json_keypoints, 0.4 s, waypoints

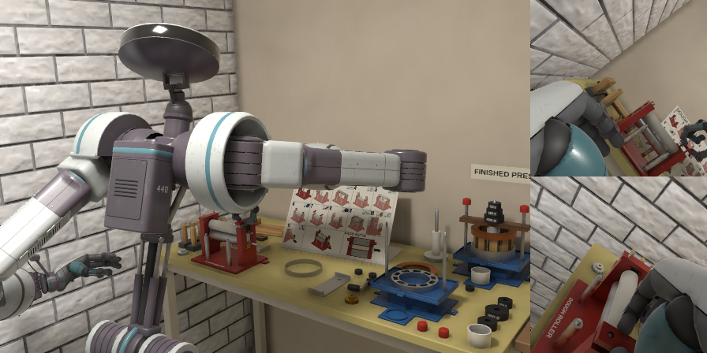R 484 85 159, 6 4 -100, 23 97 6, 8, tips 24 37 133, 26 75 135, 9 56 78. L 136 369 82, 46 -89 -4, -89 -46 -3, 60, tips 21 -18 153, 30 -98 155, 6 -98 154. Base. Camera -933 -864 675, 84 50 -20, 51 -86 -5
{"right": {"points": [477.8, 79.8, 278.9, 481.2, 71.5, 158.4, 487.6, 98.7, 160.0], "thumb": [24.4, 37.4, 132.8], "index": [26.5, 75.3, 135.3], "middle": [8.8, 56.1, 78.2]}, "left": {"points": [80.6, 475.9, 87.6, 100.1, 351.1, 80.9, 171.1, 387.6, 83.7], "thumb": [21.5, -17.9, 153.4], "index": [29.7, -98.3, 154.8], "middle": [5.9, -98.0, 154.5]}, "base": [0.0, 0.0, 0.000]}

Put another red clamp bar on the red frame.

{"right": {"points": [478.0, 79.7, 269.2, 482.4, 75.3, 148.9, 487.0, 94.7, 150.0], "thumb": [25.1, 44.8, 130.5], "index": [27.5, 68.0, 132.5], "middle": [8.9, 56.1, 78.1]}, "left": {"points": [79.9, 475.7, 87.5, 100.3, 351.0, 80.9, 170.9, 388.0, 83.4], "thumb": [21.5, -18.2, 153.4], "index": [29.8, -98.9, 154.8], "middle": [5.9, -97.9, 154.5]}, "base": [-0.1, 0.1, 0.000]}
